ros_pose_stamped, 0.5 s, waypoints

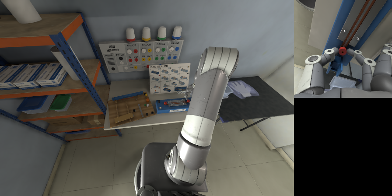R 577 -221 941, 0 0 -100, 85 53 0, 24, tips 0 -26 176, 30 120 161, 0 22 178, -30 118 163. Base. Camera 15 158 1684, 61 1 -79, 2 -100 0
pose: {position: {x: 0.5768, y: -0.2207, z: 0.9407}, orientation: {x: 0.487, y: 0.873, z: -0.002, w: 0.000}}
gripper: {position: 0.0245}
thumb: {thumb_x: 0.0000, thumb_y: -0.0257, thumb_z: 0.1758}
index: {index_x: 0.0303, index_y: 0.1204, index_z: 0.1608}
middle: {middle_x: 0.0000, middle_y: 0.0221, middle_z: 0.1778}
ring: {ring_x: -0.0303, ring_y: 0.1178, ring_z: 0.1630}
base: {forward: 0.0000, left: 0.0000, turn_left: 0.000}

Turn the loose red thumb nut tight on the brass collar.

pose: {position: {x: 0.5778, y: -0.2210, z: 0.9409}, orientation: {x: 0.626, y: 0.780, z: -0.001, w: 0.000}}
gripper: {position: 0.0033}
thumb: {thumb_x: 0.0000, thumb_y: -0.0132, thumb_z: 0.1720}
index: {index_x: 0.0303, index_y: 0.1154, index_z: 0.1651}
middle: {middle_x: 0.0000, middle_y: 0.0034, middle_z: 0.1710}
ring: {ring_x: -0.0303, ring_y: 0.1155, ring_z: 0.1647}
